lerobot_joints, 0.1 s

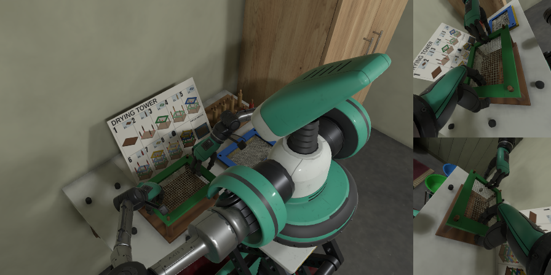R joints 55 44 -73 120 67 -53 -10, 357 15 123, 3 6 -100, 19 98 7, 33, tips 15 22 124, 24 68 125, 6 72 125, -10 42 56, -22 41 52. L joints 47 90 -67 124 105 -37 -46, 359 245 123, 5 -4 -100, -43 90 -6, 36, tips 15 -21 124, 23 -69 125, 7 -75 125, -10 -43 56, -22 -42 51. Torso joints 312. Base. Camera -228 598 1139, 49 -50 -71, -70 -71 2
{"right_j1.pos": 55.2, "right_j2.pos": 44.0, "right_j3.pos": -72.8, "right_j4.pos": 120.0, "right_j5.pos": 67.1, "right_j6.pos": -53.3, "right_j7.pos": -9.9, "right_grip.pos": 34, "right_thumb_x.pos": 14.8, "right_thumb_y.pos": 22.2, "right_thumb_z.pos": 124.0, "right_index_x.pos": 23.6, "right_index_y.pos": 67.9, "right_index_z.pos": 125.0, "right_middle_x.pos": 6.1, "right_middle_y.pos": 71.8, "right_middle_z.pos": 125.4, "right_ring_x.pos": -10.4, "right_ring_y.pos": 42.0, "right_ring_z.pos": 56.2, "right_little_x.pos": -21.9, "right_little_y.pos": 41.3, "right_little_z.pos": 51.6, "left_j1.pos": 47.4, "left_j2.pos": 90.0, "left_j3.pos": -67.4, "left_j4.pos": 124.2, "left_j5.pos": 104.9, "left_j6.pos": -37.0, "left_j7.pos": -46.3, "left_grip.pos": 38, "left_thumb_x.pos": 14.8, "left_thumb_y.pos": -20.7, "left_thumb_z.pos": 124.1, "left_index_x.pos": 23.5, "left_index_y.pos": -68.6, "left_index_z.pos": 124.6, "left_middle_x.pos": 7.3, "left_middle_y.pos": -75.1, "left_middle_z.pos": 125.3, "left_ring_x.pos": -10.3, "left_ring_y.pos": -42.8, "left_ring_z.pos": 56.1, "left_little_x.pos": -22.0, "left_little_y.pos": -41.8, "left_little_z.pos": 50.6, "t1.pos": 311.6, "forward.pos": 0.0, "left.pos": 0.0, "turn_left.pos": 0.0}

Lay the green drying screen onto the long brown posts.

{"right_j1.pos": 55.2, "right_j2.pos": 43.9, "right_j3.pos": -72.8, "right_j4.pos": 119.9, "right_j5.pos": 67.0, "right_j6.pos": -53.4, "right_j7.pos": -9.9, "right_grip.pos": 53, "right_thumb_x.pos": 14.9, "right_thumb_y.pos": 15.4, "right_thumb_z.pos": 124.0, "right_index_x.pos": 23.6, "right_index_y.pos": 82.3, "right_index_z.pos": 125.0, "right_middle_x.pos": 6.1, "right_middle_y.pos": 81.8, "right_middle_z.pos": 124.9, "right_ring_x.pos": -10.4, "right_ring_y.pos": 40.4, "right_ring_z.pos": 61.9, "right_little_x.pos": -20.9, "right_little_y.pos": 38.7, "right_little_z.pos": 55.8, "left_j1.pos": 47.4, "left_j2.pos": 89.9, "left_j3.pos": -67.4, "left_j4.pos": 124.1, "left_j5.pos": 104.8, "left_j6.pos": -37.0, "left_j7.pos": -46.1, "left_grip.pos": 59, "left_thumb_x.pos": 15.3, "left_thumb_y.pos": -12.8, "left_thumb_z.pos": 124.1, "left_index_x.pos": 23.5, "left_index_y.pos": -84.1, "left_index_z.pos": 125.1, "left_middle_x.pos": 6.3, "left_middle_y.pos": -86.1, "left_middle_z.pos": 124.8, "left_ring_x.pos": -10.3, "left_ring_y.pos": -41.1, "left_ring_z.pos": 60.9, "left_little_x.pos": -21.5, "left_little_y.pos": -40.1, "left_little_z.pos": 55.4, "t1.pos": 311.6, "forward.pos": 0.1, "left.pos": -0.1, "turn_left.pos": 0.0}
